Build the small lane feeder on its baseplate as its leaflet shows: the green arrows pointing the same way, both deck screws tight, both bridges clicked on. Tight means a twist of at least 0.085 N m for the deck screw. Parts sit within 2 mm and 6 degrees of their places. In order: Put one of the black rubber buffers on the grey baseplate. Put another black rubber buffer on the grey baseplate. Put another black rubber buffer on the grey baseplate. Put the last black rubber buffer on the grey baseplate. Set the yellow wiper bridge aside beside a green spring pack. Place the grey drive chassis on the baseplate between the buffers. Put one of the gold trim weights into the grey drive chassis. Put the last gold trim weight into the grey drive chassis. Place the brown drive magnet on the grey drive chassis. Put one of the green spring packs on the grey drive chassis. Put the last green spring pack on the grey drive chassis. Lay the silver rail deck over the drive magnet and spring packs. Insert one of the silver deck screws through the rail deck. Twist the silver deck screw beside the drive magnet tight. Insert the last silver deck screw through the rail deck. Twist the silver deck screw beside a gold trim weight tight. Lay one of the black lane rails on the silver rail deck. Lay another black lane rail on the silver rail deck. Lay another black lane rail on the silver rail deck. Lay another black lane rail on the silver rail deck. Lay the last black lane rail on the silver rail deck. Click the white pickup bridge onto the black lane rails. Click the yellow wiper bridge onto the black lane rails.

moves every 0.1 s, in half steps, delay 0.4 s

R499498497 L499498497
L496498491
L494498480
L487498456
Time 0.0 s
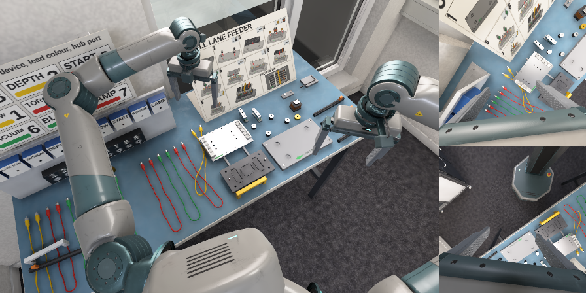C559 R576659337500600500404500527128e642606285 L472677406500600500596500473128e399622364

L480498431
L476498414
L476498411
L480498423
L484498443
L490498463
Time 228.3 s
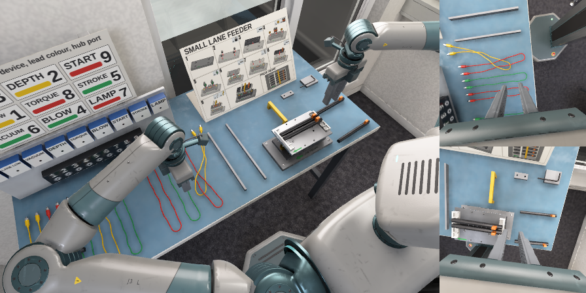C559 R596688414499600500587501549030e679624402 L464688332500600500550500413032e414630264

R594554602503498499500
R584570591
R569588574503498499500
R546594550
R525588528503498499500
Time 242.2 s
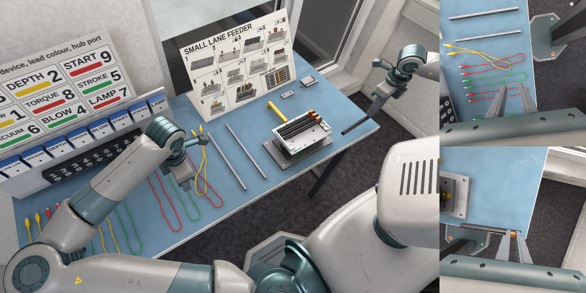C559 R642708413499600501584500554013e715649368 L464688332500600500550500413032e414630264

R373454462e415426586
R370458458499504502500e407426583
R371462454499504502500e398424580
R370464451499504502500
R373468451499504502500
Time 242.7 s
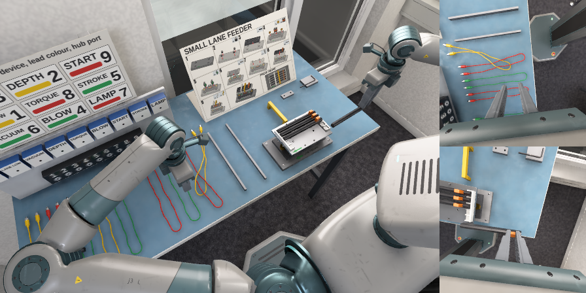C559 R624691409500600501585499553013e705639382 L464688332500600500550500413032e414630264

R378476449499504502500
R396504455
R419532463
R449556475e445502531
R474562486
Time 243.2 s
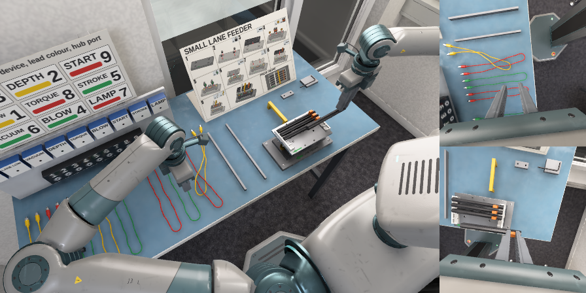C559 R599684401501600501586499550013e686624397 L464688332500600500550500413032e414630264

R488550493
R496532495
hold
hold
R501500498
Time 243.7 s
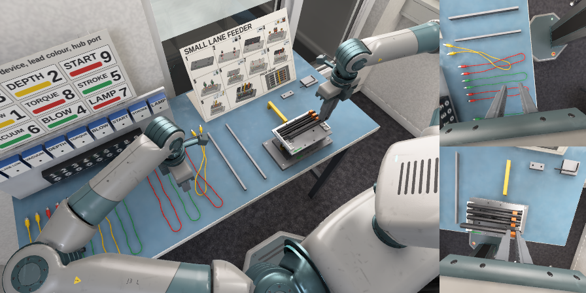C559 R586691395500600500587500549013e670620406 L464688332500600500550500413032e414630264

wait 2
R503502499502502497500
R503506502503502495500
R503510502
R502510501502500497500
R499510497
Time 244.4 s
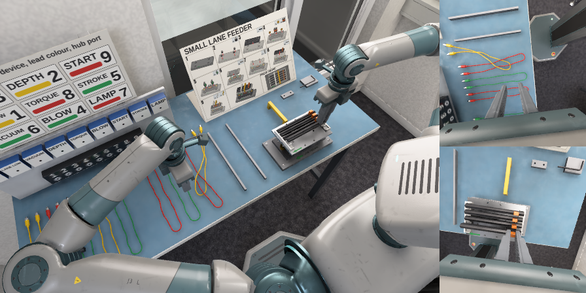C559 R585694395500600500587500549013e670622406 L464688332500600500550500413032e414630264

R496506495
R498508496499500502500
R499510497500500504500
R503512499498502506500
R503510499
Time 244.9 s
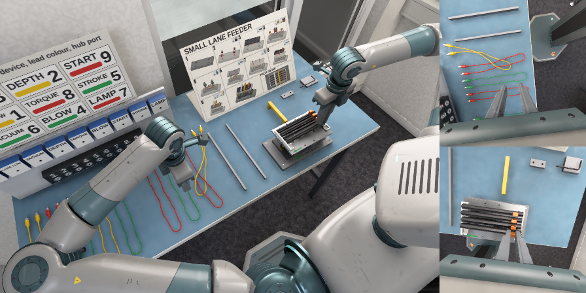C559 R586696395502600501587497549013e668622407 L464688332500600500550500413032e414630264

R502506501
hold
R502500501500500500500
hold
hold
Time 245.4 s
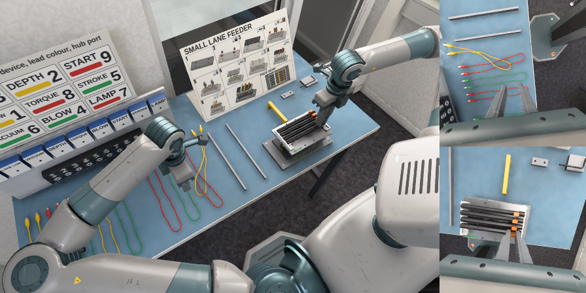C559 R585698395500600500587500549013e669624407 L464688332500600500550500413032e414630264

hold
R500502500502500501510
R500502500502500501509
R501500498
R502498497500500500500
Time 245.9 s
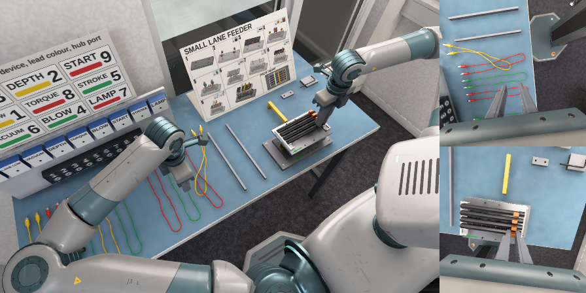C559 R585699395500600500587500549013e669624407 L464688332500600500550500413032e414630264

hold
hold
hold
R501480498 L485500490500496500497
R503458499 L464500482500488500497
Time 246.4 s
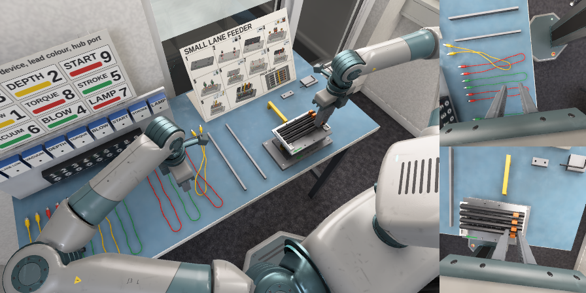C559 R585699395500600500587500549022e670625407 L464688332500600500550500413032e414630264

R510426504e511470486 L430502468500478500500
R521406508e524464477 L403504455500468500500
R548412525e547478466 L382506447500460500500
R574432540e572502458 L374508442500456500500
R601464554e590530451 L369508441500456500500
R617490562e596546445 L369506441500456500500
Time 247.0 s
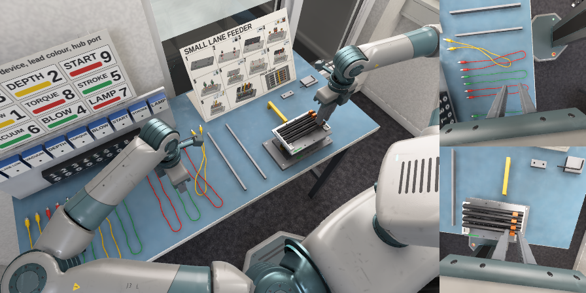C559 R586694396500600500587500549022e670623406 L460688330500600500554500416029e413631259

R625506567 L369506441499456502500
R629510569 L366506442499456502500
R629512569 L366506442501456503500
R629514569 L366506442501456503500
R629514569 L368506440501456503500
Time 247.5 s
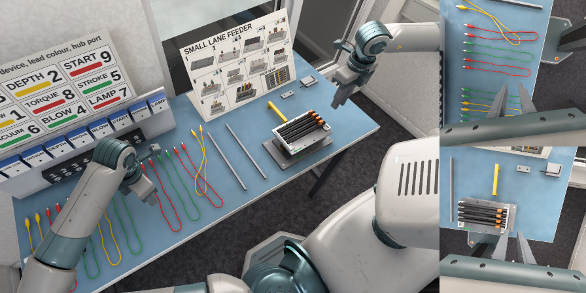C559 R599682403499600500587501549022e685623398 L436690319501600500575499434029e414637238

R631514570 L368508440499456502500
R631514570 L368506440499456502500
R629514569 L366506442499454502500e506502483
R624514566 L366506442498454503500e504498490
R613512561 L366508442498456503500
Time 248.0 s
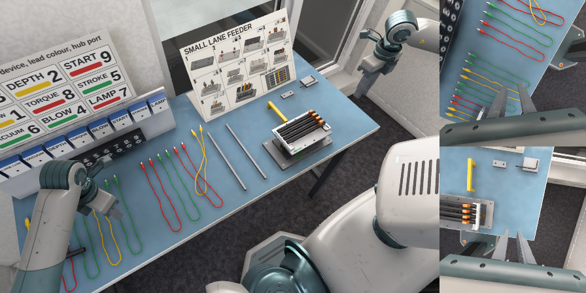C559 R624685417499600500587501549022e701635386 L410691308501600501591499459029e416641225

R591510548 L366506442500456504500
R565506536 L366506442501456503500
R538502519 L365506441501456503500
R520500510 L366510442499456502500
L368520443498456503500
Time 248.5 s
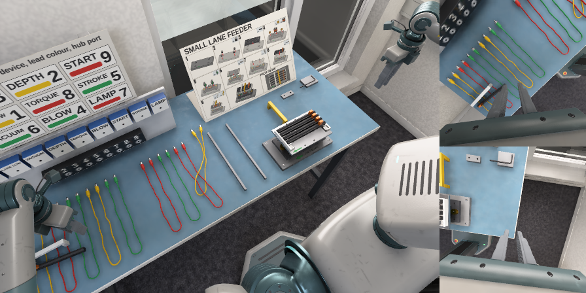C559 R648687431499600500587501549022e710643376 L384693297501600500599499488029e417642221

L375532447500458504500
L391560452500464504500e487498554
L410584462500470504500e490508550
L439598473500480504500
L463596484500488504500
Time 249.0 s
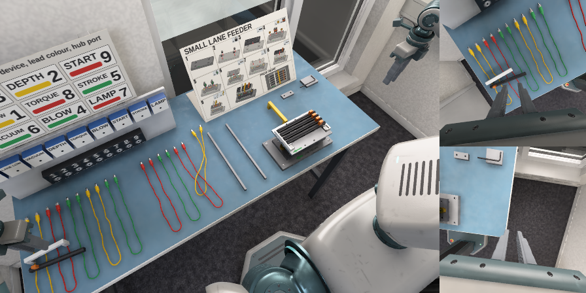C559 R656688435500600500587500549022e711644375 L358695286502600501598498518029e416642226

L483574494
L494548498
L500524500
L502510501
L501504498500500500500
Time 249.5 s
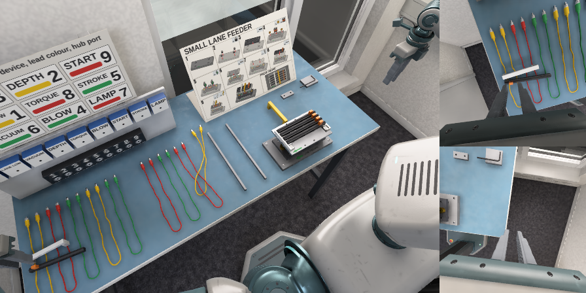C559 R656688436500600500587500549022e711645375 L341710279501600501593499536029e414644234

hold
hold
hold
hold
L504506498
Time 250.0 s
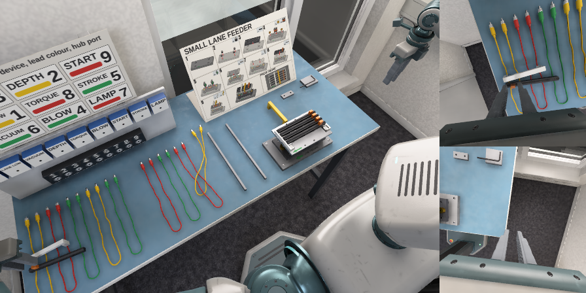C559 R656688436500600500587500549022e711645375 L340717278500600500593500537029e414646234

L504514493
L505526492500498500500
L504532490
L503530495
L502526497
hold
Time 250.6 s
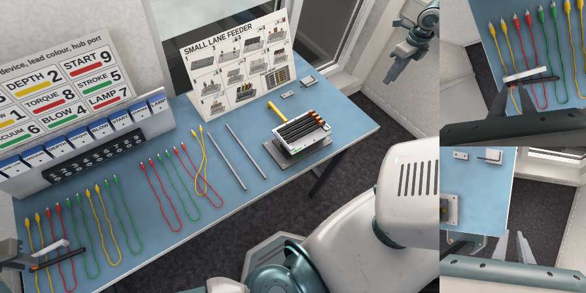C559 R656688436500600500587500549022e711645375 L340718278500600500593500537029e414647234

hold
hold
L503500499500500500471
hold
hold
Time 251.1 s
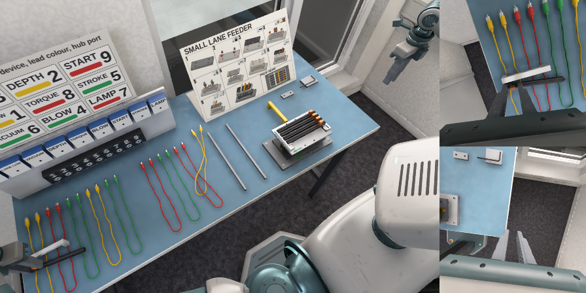C559 R656688436500600500587500549022e711645375 L341724277500600500593500538029e414648234

L501498498
hold
hold
hold
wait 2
L500498496
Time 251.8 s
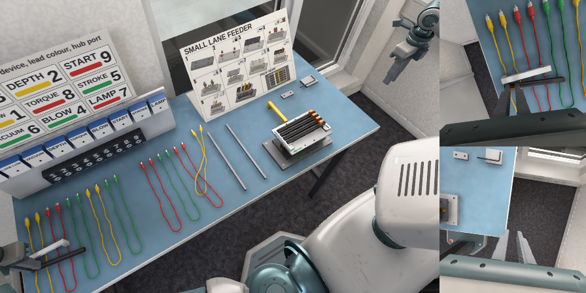C559 R656688436500600500587500549022e711645375 L341724277500600500593500538013e414649234

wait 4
L503478499
L503454499
L506416502500502500500
L512386503500504500500
L532370513500510500500
L554370522500518500500
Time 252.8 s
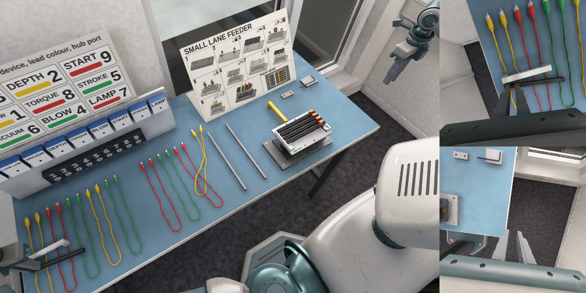C559 R656688436500600500587500549022e711645375 L341724277500600500593500538013e414649234

L582392535500528500500e509474463
L604416545498536499500e511484460
L623442552499542497500e511492460
L635464556499546497500e511498464
L640476560499548497500
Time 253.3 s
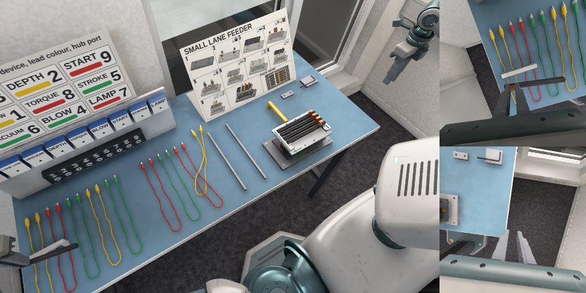C559 R656688436500600500587500549022e711645375 L344704279500600500594500533013e415644230

L641484561499548497500
L641484561500548496500
L643486562500548496500
L641486561500548496500
L643486562502548497500
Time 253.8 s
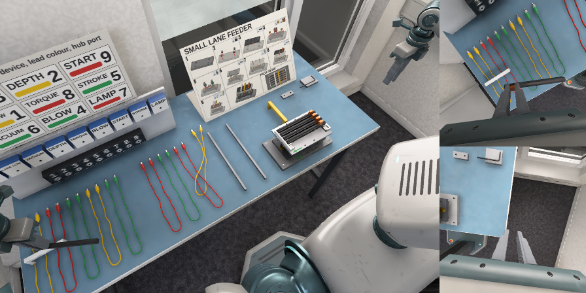C559 R656688435500600500587500549022e711644375 L366692289499600500600501507013e417642222

L643486562501548498500
L644488560499550497500e491482537
L643488562499550497500
L641488561499550497500
L643486562499548497500
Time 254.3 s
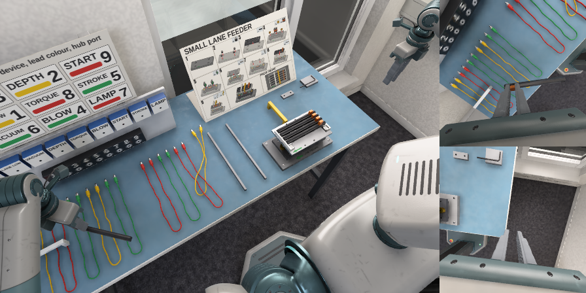C559 R656688436500600500587500549022e711644375 L393689301499600500597501475013e417642222

L641486561499548497500
L644486560500548496500
L641488561500548496500e491468596
L643486562500550496500e495462606
L641486561499550497500
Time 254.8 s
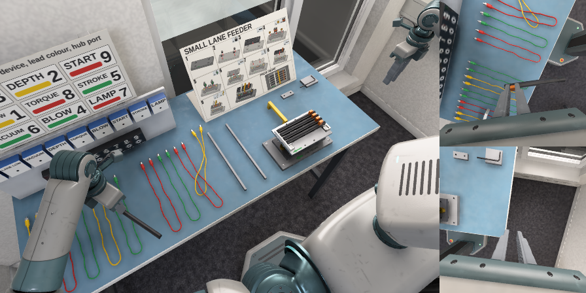C559 R656688436500600500587500549022e711644375 L420687314498600500584501445013e415638231

L641486561499548497500
L641486561499548497500
L642488559499548497500
L642488559499548497500e528462643
L642486559501548498500
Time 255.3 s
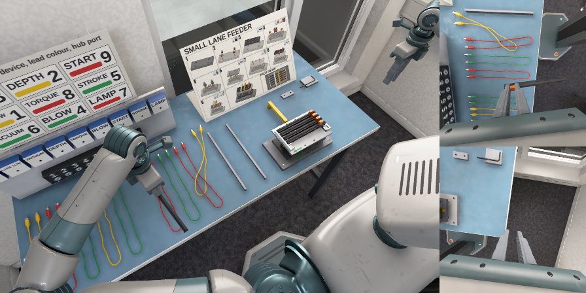C559 R656688436500600500587500549022e711644375 L446684326499600500562501421013e413632249

L640486560501548498500
L640486560501548498500
L638486559501548498500
L638486559499548497500e575474644
L638486559499548497500e583472638
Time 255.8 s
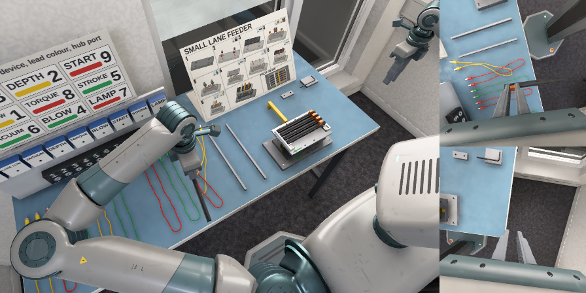C559 R656689436500600500587500549022e711644375 L474682338499600500533500406013e417624276

L638484559501548498500
L638484559501548498500
L638484559501548498500
L638486559501548498500
L638486559501548498500
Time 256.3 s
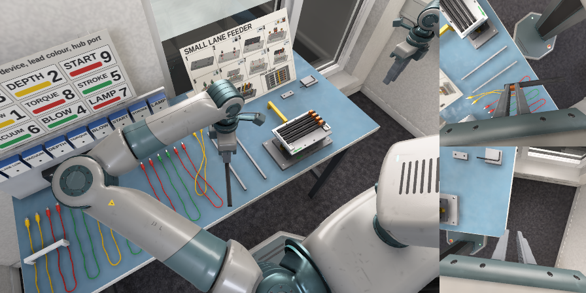C559 R656689436500600500587500549022e711644374 L501679351500600499502499400013e430618305

L638486559503548499500e621492600
L638484559503548499500e625490591
L636484558503548499500e629494584
L636484558501548498500e632498576
L636486558501548498500e638502570
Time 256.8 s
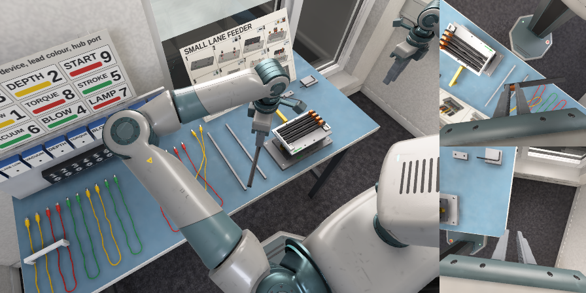C559 R656689436500600500587500549022e711644374 L527677363500600499469499405013e450615329

L638486559501548498500e639504561
L638488559501548498500e643508555
L635500559503548499500e642518549
L630520556503546499500e639526543
L613554550503540499500e619544537
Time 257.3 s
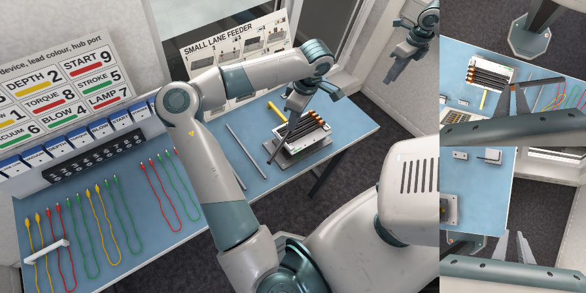C559 R656689436500600500587500549022e711644374 L554674375500600499440499420013e475614346

L591584539503532499500e594558531
L559602526501522498500e558568525
L534602514e533564519
L513580506
L504552500
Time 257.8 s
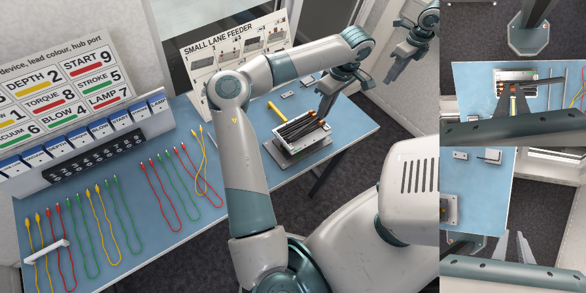C559 R657689436500600500587500549022e711644375 L580676387499600499418499442013e502617355

L501526498
L499512497
L499506497
hold
hold
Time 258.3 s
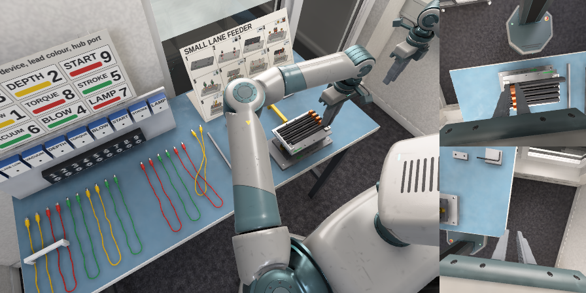C559 R656689436500600500587500549022e711644375 L588693391500600499413500450013e509628359

hold
hold
hold
hold
L498496496
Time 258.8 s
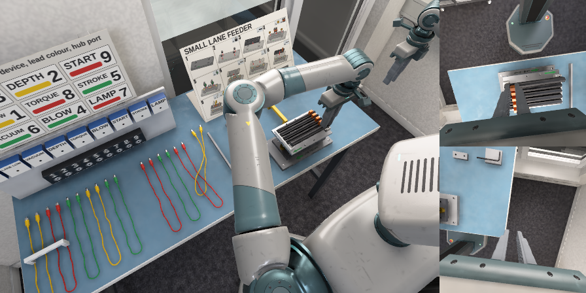C559 R656689436500600500587500549022e711644375 L588695391500600499413500450013e509629359

L496496495
hold
L498498496
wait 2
L500500500504500498500
L502502501505502496500
L499506502
L498508499502500497500
L495508497501500498500
L494506494
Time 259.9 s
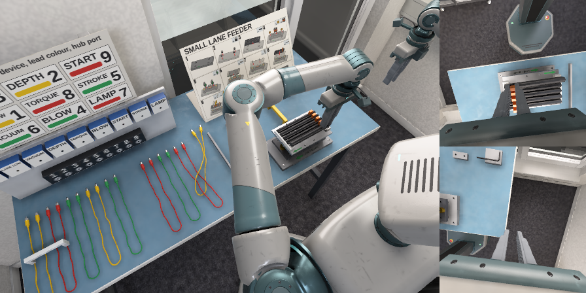C559 R656689436500600500587500549022e711644375 L588695390500600500413500450013e509629359

L496508495499500502500
L498510496498500503500
L499512497498500506500
L501510498
hold
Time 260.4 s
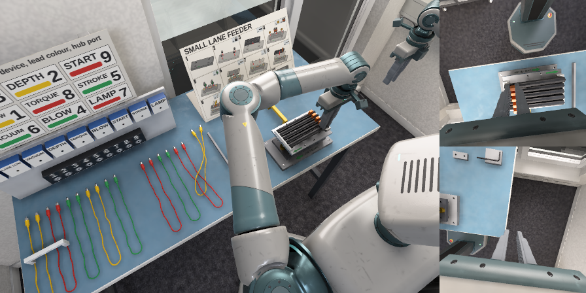C559 R656689436500600500587500549022e711644375 L588697391502600501413503451013e507630359

hold
L498500499
hold
hold
L498500499500500500510
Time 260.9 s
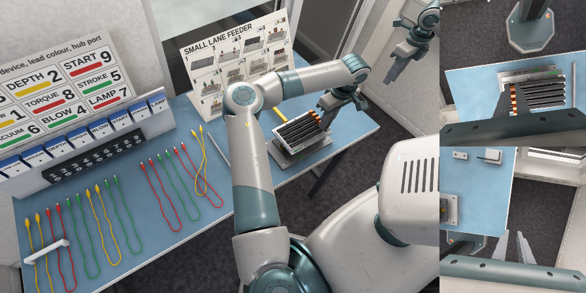C559 R656689436500600500587500549022e711644375 L588699391500600500413500451013e509631359

L499500497500500500509
hold
hold
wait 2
L499498497
hold
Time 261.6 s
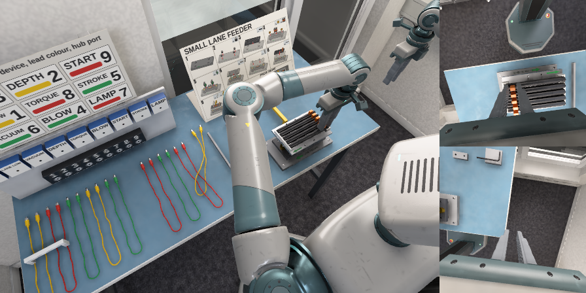C559 R656689436500600500587500549022e711644375 L588699391500600500413500451022e509631359

hold
L499478497
L498454496
L492416495
L482388491500496500500e494438487
L458378481500492500500e468430480
L430386468500486500508e441430474
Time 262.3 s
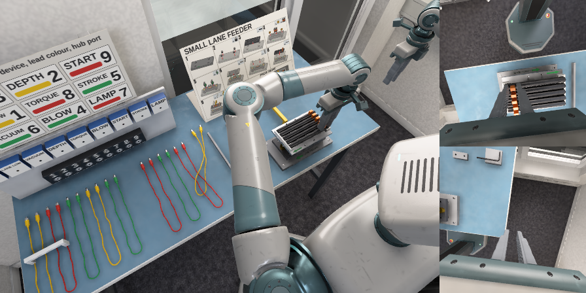C559 R656689436500600500587500549022e711644375 L588699391500600500413500451022e509631359

L401416454500482500500e408450470
L379448448500478500500e385468465
L366476442500476500500e371488461
L361496439499474502500e367500456
L360506438497474501500e367504449
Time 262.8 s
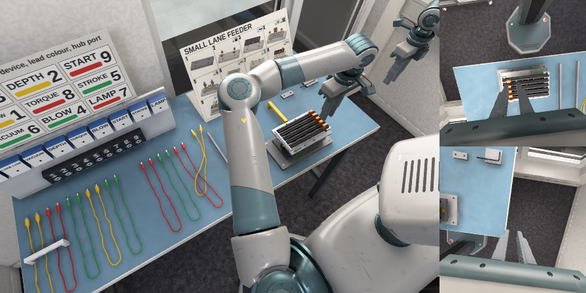C559 R657689436500600500587500549022e711644375 L583680389500600500415500448029e504620356

L360510438497474501500
L360512438497474501500
L358512436497474501500
L358512436497474501500
L358512436499474502500e378514412
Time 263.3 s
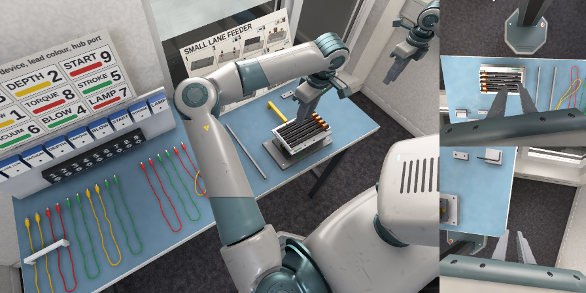C559 R656688436500600500587500549022e711644375 L558674379500600501424501435030e479616348

L358510436499474502500e384514403
L360510438499474502500e388516396
L360510438497474501500e394520391
L360510438497474501500
L360512438499474502500
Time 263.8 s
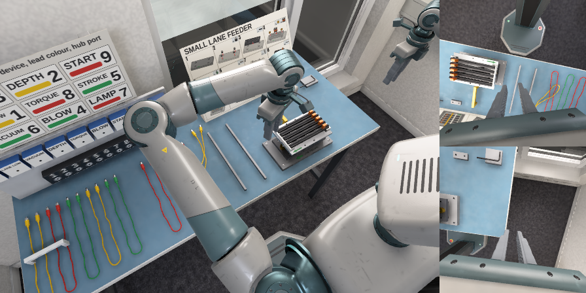C559 R656688436500600500587500549022e711644374 L531676368500600501437500423030e454618333

L360512438500474500500
L360510438500474500500
L360510438500474500500e430530364
L361510439499474502500e441526366
L361510439499474502500e449526364
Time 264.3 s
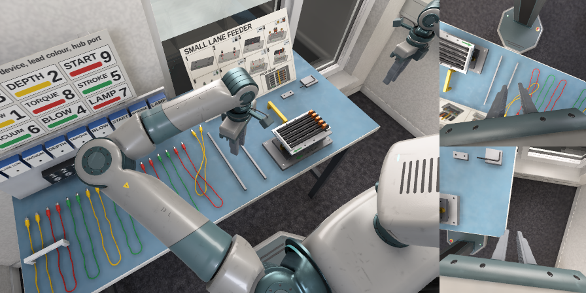C559 R656688436500600500587500549022e711644374 L504678356500600500451500413030e432622311

L361510439499474502500
L359510439499474502500
L359510439499474502500
L359510439499474502500
L360510438500474500500
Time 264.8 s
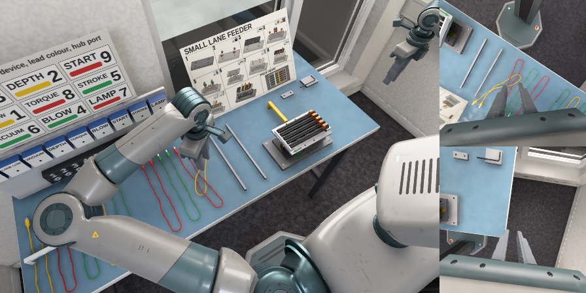C559 R656688436500600500587500549022e711644374 L477681345500600500467500406030e418628284

L360510438500474500500e493526387
L360510438499474502500e498520395
L360512438501474503500
L359510439501474503500
L359510439501474503500
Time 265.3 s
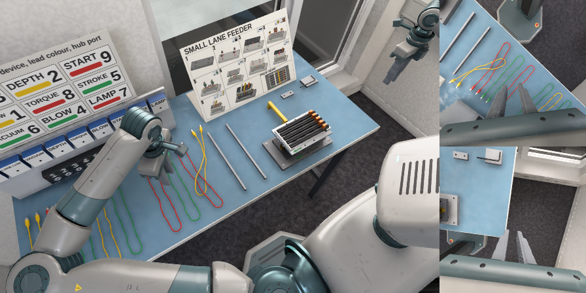C559 R656688436500600500587500549022e711644374 L450683334500600500484500401030e413635259

L359510439499474502500
L361510439499474502500
L361510439499474502500
L360510440501474503500
L360510440501474503500e506502471
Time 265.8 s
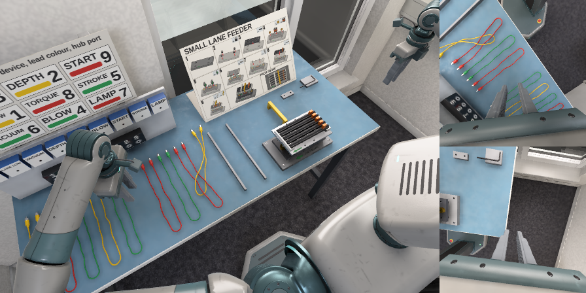C559 R656688436500600500587500549022e711644374 L422685322501600500502500400030e413639240

L360510440501474503500
L360510440501474503500
L360510440501474503500
L359510442501474503500
L361514443501474503500
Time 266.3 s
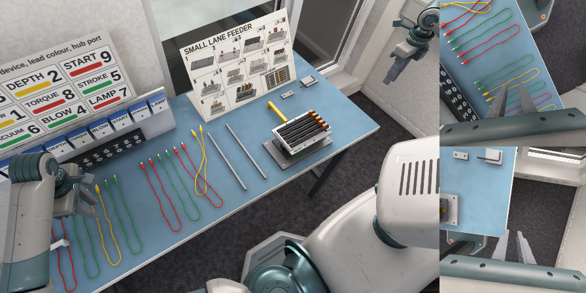C559 R656688436500600500587500549022e711644374 L395687311501600500519500402030e415642231

L364526445499474502500
L373546446499476502500
L391574455498480503500
L414600464500484504500e492520535
L442610475e495524523
